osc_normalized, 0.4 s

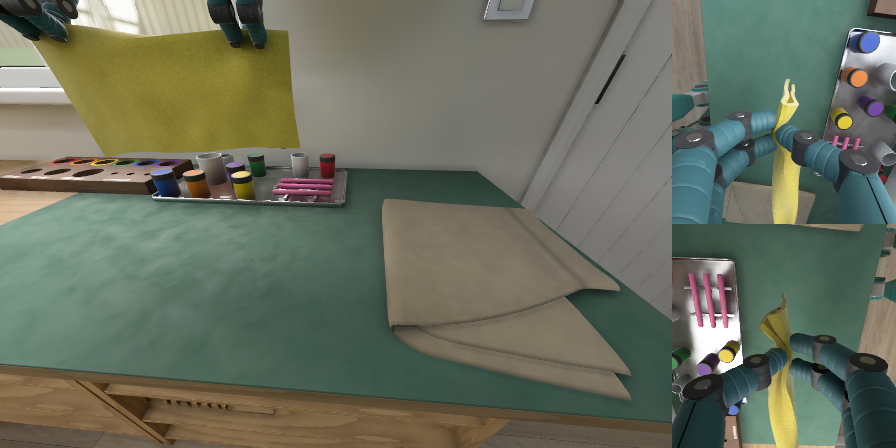R 479 83 254, 1 -1 -100, -100 -1 -1, 0, tips 0 -6 141, 12 12 146, -12 11 145. L 478 268 258, 0 0 -100, 100 -1 0, 0, tips 0 2 141, 12 -14 144, -12 -12 145. Base. Head 0 33. Camera 197 0 215, 84 0 -55, 0 -100 0

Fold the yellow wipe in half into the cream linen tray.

[0.000, 0.000, 0.000, 0.000, 0.000, 0.000, 1.00, 0.000, 0.000, 0.000, 0.000, 0.000, 0.000, 0.000, 0.000, 0.000, 0.000, 0.000, 0.000, 0.000, 0.000, 0.000, 1.00, 0.000, 0.000, 0.000, 0.000, 0.000, 0.000, 0.000, 0.000, 0.000, 0.000, 0.036, 0.000, 0.000, 0.000]
